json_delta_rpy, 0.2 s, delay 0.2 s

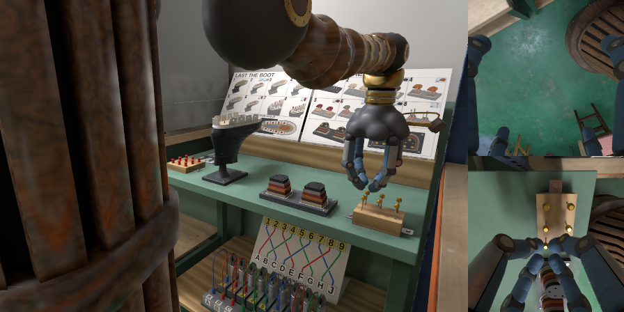R 374 -443 90, 0 -1 -100, -42 91 -1, 18, tips 0 -19 179, 18 0 179, 0 19 179, -19 0 179. L 348 352 277, 0 0 -100, 0 -100 0, 195, tips 0 110 179, 110 0 179, 0 -110 179, -110 0 179. Base. Camera -295 -320 321, 92 29 -27, 30 -96 0

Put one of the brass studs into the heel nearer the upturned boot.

{"right": {"position": {"x": 0.3, "y": 0.3, "z": -5.9}}}
